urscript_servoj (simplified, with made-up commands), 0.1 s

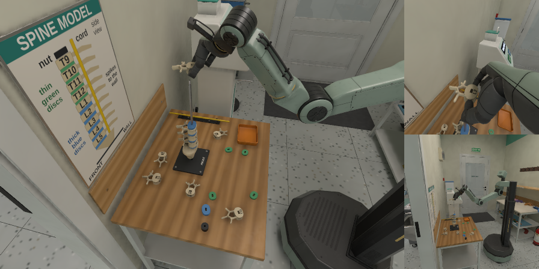R joints -38 66 74 -44 -108 82, 763 349 448, 45 25 -86, 50 -87 1, 26, tips 22 25 129, 22 86 131, 8 54 76, -13 52 67. Torso joints 538. Base. Camera 328 884 825, 42 -57 -71, -81 -59 -1
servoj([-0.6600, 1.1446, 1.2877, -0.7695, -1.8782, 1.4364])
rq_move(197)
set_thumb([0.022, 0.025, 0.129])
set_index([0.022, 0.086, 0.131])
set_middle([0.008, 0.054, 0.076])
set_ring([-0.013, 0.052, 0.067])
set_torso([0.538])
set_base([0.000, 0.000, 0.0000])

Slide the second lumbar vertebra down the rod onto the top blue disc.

servoj([-0.7152, 1.1918, 1.1690, -0.8397, -1.9031, 1.5656])
rq_move(232)
set_thumb([0.023, 0.033, 0.127])
set_index([0.024, 0.078, 0.129])
set_base([0.000, 0.000, -0.0001])
